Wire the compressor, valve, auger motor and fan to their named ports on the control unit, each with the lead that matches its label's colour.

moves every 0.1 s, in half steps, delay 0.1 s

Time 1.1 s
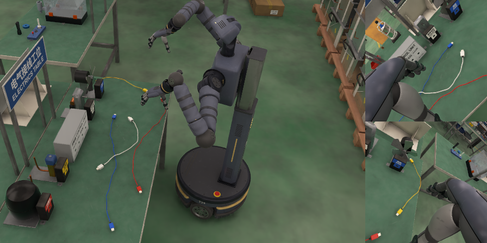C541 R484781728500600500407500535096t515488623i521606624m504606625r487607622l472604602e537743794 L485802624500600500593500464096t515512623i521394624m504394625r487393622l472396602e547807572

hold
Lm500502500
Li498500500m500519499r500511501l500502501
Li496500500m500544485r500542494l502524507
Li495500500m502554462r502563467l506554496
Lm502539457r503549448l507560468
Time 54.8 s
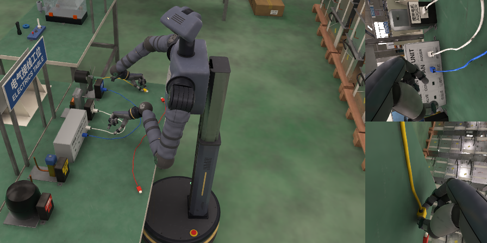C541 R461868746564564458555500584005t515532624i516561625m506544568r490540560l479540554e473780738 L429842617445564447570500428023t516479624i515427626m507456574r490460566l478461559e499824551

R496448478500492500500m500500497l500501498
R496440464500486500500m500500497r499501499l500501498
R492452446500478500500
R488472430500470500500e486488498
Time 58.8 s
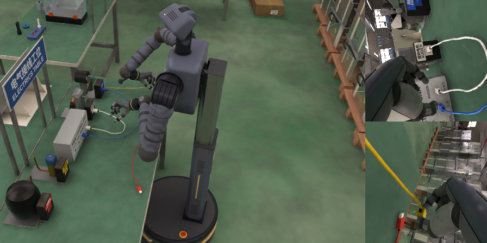C541 R480852731571565472536500593006t515532624i516561625m507545563r490542556l478542551e491770750 L428842644433564463548500412023t516479624i515427626m507456574r490460566l478461559e478824562

R502500500 B509499422
B509499420
B509499421
B509499423
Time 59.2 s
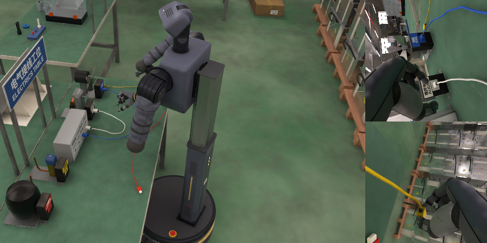C541 R508852741561565454560500580006t515532624i516561625m507545563r490542556l478542551e527770756 L434842671426564482523500403023t516479624i515427626m507456574r490460566l478461559e459824581

B508499425
B508499429
B508499434
B507499440
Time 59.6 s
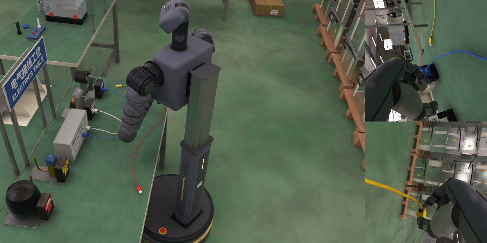C541 R529852743551565443575500566006t515532624i516561625m507545563r490542556l478542551e547770754 L444842689424564498503500400023t516479624i515427626m507456574r490460566l478461559e451824594

B506499447
B505499455
R498498500 B504499463
L498500498 B503500472
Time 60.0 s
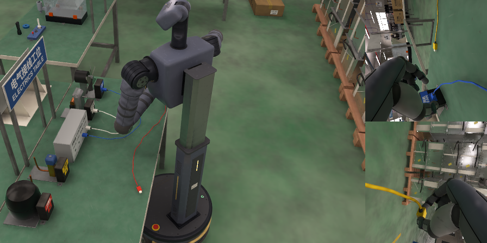C541 R547853741540565435585500553006t515532624i516561625m507545563r490542556l478542551e567770750 L454842703424564510486500401023t516479624i515427626m507456574r490460566l478461559e445824607

B502500482
R496500500 L498500498 B500500492
hold
hold
